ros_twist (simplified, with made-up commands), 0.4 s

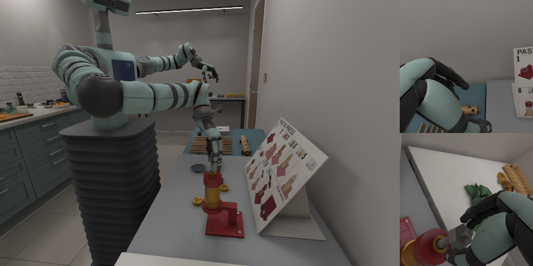R 478 -300 249, 0 0 -100, 43 -90 0, 40, tips 12 13 104, 18 67 106, 3 66 105. L 438 201 441, 24 -43 -87, -87 -50 0, 34, tips 13 -7 105, 13 -71 105, 5 -36 62. Base. Camera 509 -828 499, -12 94 -32, 99 13 -2

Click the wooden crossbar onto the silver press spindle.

right_twist: {linear: {x: 0.000, y: 0.000, z: 0.011}, angular: {x: 0.00, y: 0.00, z: 0.07}}
right_gripper: {position: 0.041}
right_thumb: {thumb_x: 0.004, thumb_y: 0.000, thumb_z: 0.000}
right_index: {index_x: 0.000, index_y: 0.000, index_z: 0.000}
right_middle: {middle_x: 0.000, middle_y: 0.000, middle_z: 0.000}
left_twist: {linear: {x: 0.000, y: 0.000, z: 0.000}, angular: {x: 0.00, y: 0.00, z: 0.00}}
left_gripper: {position: 0.034}
left_thumb: {thumb_x: 0.000, thumb_y: 0.000, thumb_z: 0.000}
left_index: {index_x: 0.000, index_y: 0.000, index_z: 0.000}
left_middle: {middle_x: 0.000, middle_y: 0.000, middle_z: 0.000}
cmd_vel: {linear: {x: 0.000, y: 0.000}, angular: {z: 0.000}}
